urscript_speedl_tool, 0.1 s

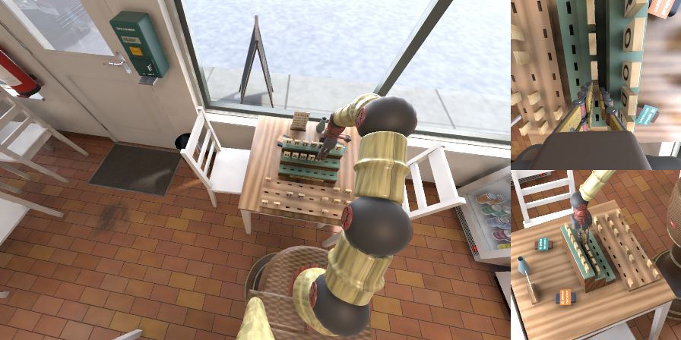R 364 868 598, 0 100 -1, 17 1 98, 11. Base. Camera 1757, 0 86 50, 100 0 0

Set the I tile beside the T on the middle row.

speedl(in_tool([0.000, 0.000, 0.000, 0.00, 0.00, 0.00]), a=5)
rq_move(205)
set_base([0.000, 0.000, 0.00])
